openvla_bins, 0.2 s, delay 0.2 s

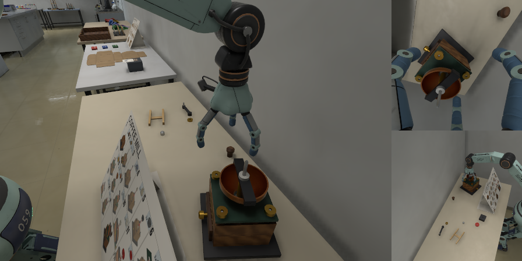R 83 17 504, 4 80 60, 97 -17 18, 126, tips 0 -71 147, 61 35 147, -61 36 147. Base. Camera 1303, -1 -82 -57

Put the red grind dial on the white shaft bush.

101 122 156 128 125 125 175 128 131 128 124 125 128 132 125 128 128 128 128
